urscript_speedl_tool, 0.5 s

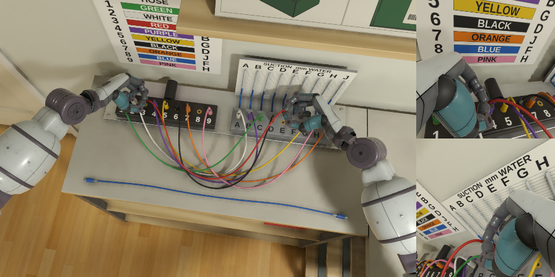R 214 950 432, -91 40 14, 15 -1 99, 0, tips 24 49 135, 29 66 136, 9 56 78. L -204 1005 495, 64 76 -10, -14 -1 -99, 0, tips 24 -49 135, 28 -66 136, 9 -56 77. Base. Camera 1094, -1 94 35, 100 1 0

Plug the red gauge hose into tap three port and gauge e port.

speedl(in_tool([0.000, 0.001, 0.000, 0.00, 0.00, 0.00]), a=5) # right
rq_move(254) # right
set_thumb([0.000, 0.000, 0.000]) # right
set_index([0.000, 0.000, 0.000]) # right
set_middle([0.000, 0.000, 0.000]) # right
speedl(in_tool([0.011, 0.000, 0.018, 0.00, 0.00, 0.00]), a=5) # left
rq_move(255) # left
set_thumb([-0.002, 0.012, 0.008]) # left
set_index([-0.004, -0.012, 0.008]) # left
set_middle([0.000, 0.000, 0.000]) # left
set_base([0.000, 0.000, 0.000])
